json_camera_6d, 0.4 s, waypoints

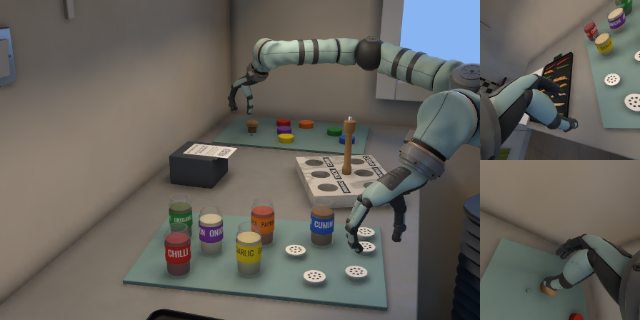R 4 -155 1702, 0 94 34, -71 -24 66, 50, tips 13 8 105, 20 71 105, 5 70 105. L 199 115 819, 0 94 35, 93 -13 33, 55, tips 12 -5 104, 20 -73 106, 5 -73 105. Base. Camera 530, -1 -94 -35
{"right": {"position": [0.004, -0.155, 1.702], "rotation": [-0.706, 0.245, -0.664, -0.708, -0.240, 0.664], "gripper": 0.050, "thumb": [0.013, 0.008, 0.105], "index": [0.020, 0.071, 0.105], "middle": [0.005, 0.070, 0.105]}, "left": {"position": [0.199, 0.115, 0.819], "rotation": [-0.356, -0.323, 0.877, 0.934, -0.127, 0.333], "gripper": 0.055, "thumb": [0.012, -0.005, 0.104], "index": [0.020, -0.073, 0.106], "middle": [0.005, -0.073, 0.105]}, "base": [0.000, 0.000, 0.000]}

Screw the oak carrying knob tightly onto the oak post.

{"right": {"position": [0.038, -0.149, 1.723], "rotation": [-0.933, 0.129, -0.335, -0.359, -0.325, 0.875], "gripper": 0.050, "thumb": [0.012, 0.007, 0.104], "index": [0.020, 0.071, 0.105], "middle": [0.005, 0.070, 0.105]}, "left": {"position": [0.199, 0.115, 0.819], "rotation": [-0.356, -0.323, 0.877, 0.934, -0.127, 0.333], "gripper": 0.055, "thumb": [0.012, -0.005, 0.104], "index": [0.020, -0.073, 0.105], "middle": [0.005, -0.074, 0.105]}, "base": [0.000, 0.000, 0.000]}
